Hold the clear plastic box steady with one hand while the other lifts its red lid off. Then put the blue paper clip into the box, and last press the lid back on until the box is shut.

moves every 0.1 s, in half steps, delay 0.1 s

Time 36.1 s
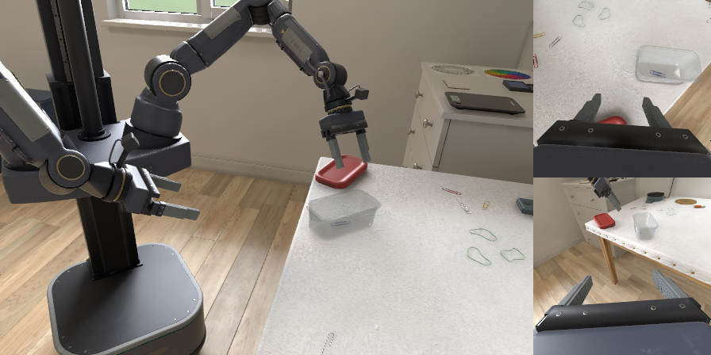C528 R462605421578547541546500411110e370515409 L557606470525581448410500456075e495521551

L503498534498536500500e510566551
L503500536498536500505
L501500536498538498500
L501498536500538498505
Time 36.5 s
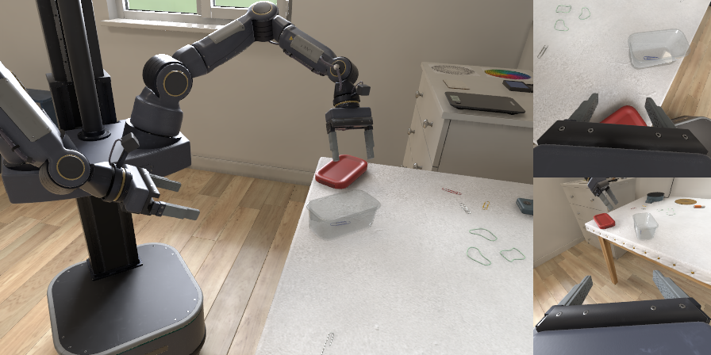C528 R462605421578547541546500411110e370515408 L558606477512581443402499479085e497535563

L501498536500538500500
L501500536500538500505
L501500535500536500500
L501498536500536500504
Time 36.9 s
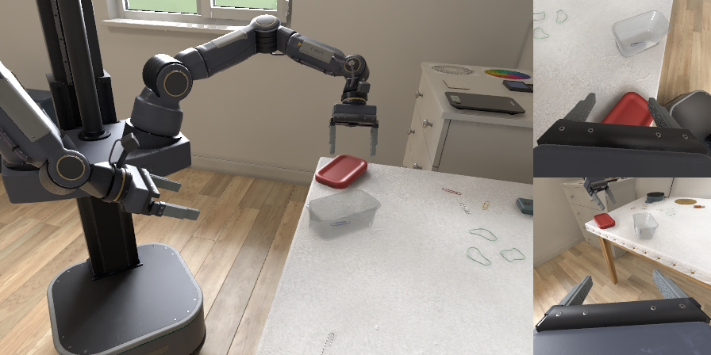C528 R462605421578547541546500411110e370515408 L559606486494581441400500510095e500544566

L501498536500538500500
L502500538500538500505
L504500538500536500500
L504498538500536500504
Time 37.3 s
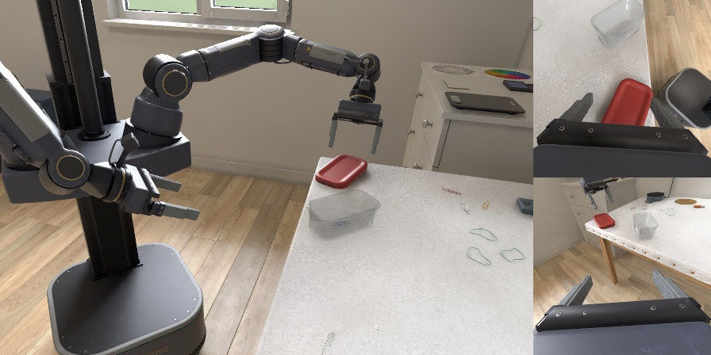C528 R462605421578547541546500411110e370515408 L560606494478581445407500536104e503550564

L501498536500534500500
L501498536500534500500
L502500528502526498500
L499500516502516498500
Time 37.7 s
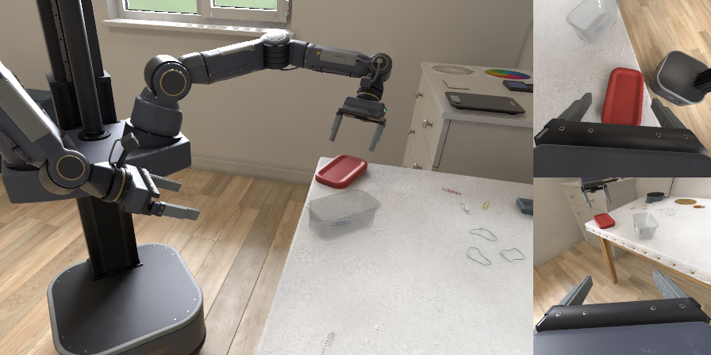C528 R462605421578547541546500411110e370515408 L561606501465580452419500558108e507554558

L498498509500508500500
hold
hold
hold
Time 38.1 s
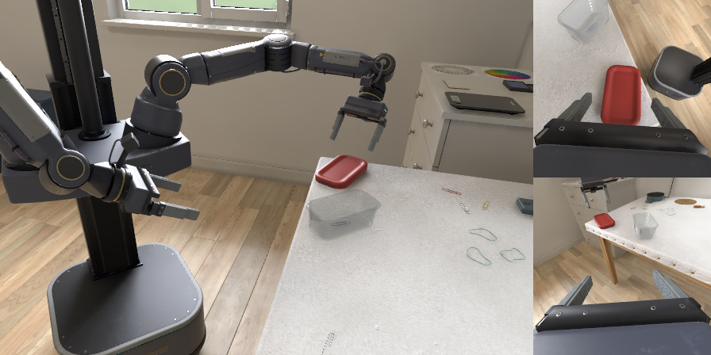C528 R462605421578547541546500411110e370515408 L561607503463580454422500562108e508555556

L496510501504500497500
L491522498505502497500
L486540493505502495500
L483552487505502495500
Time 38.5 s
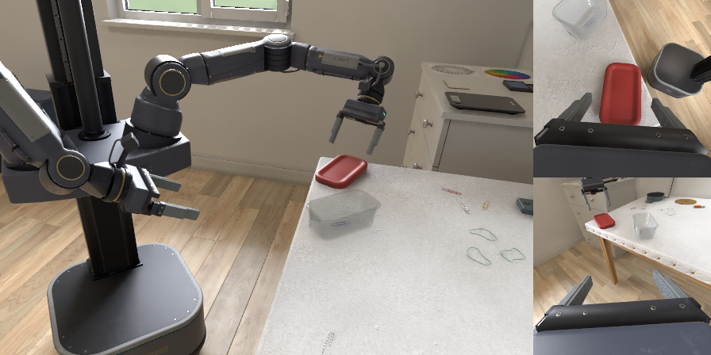C528 R462605421578547541546500411110e370515408 L560610502464582456422500563108e508556556

L480556484
L480552480502500498500
L480542482
L485530485
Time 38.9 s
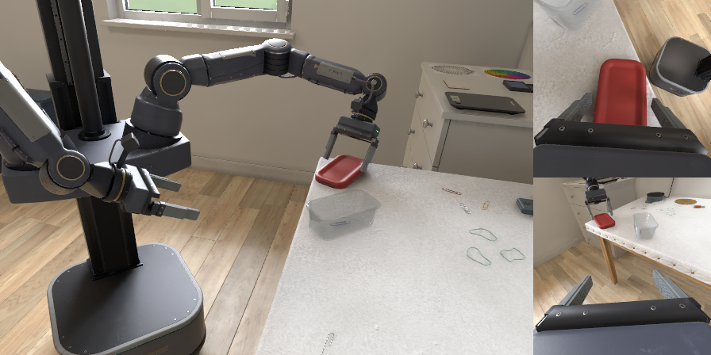C528 R462605421578547541546500411110e370515408 L557622499466584458423500563108e508559558

L490518490
L493508495
L496502499
hold
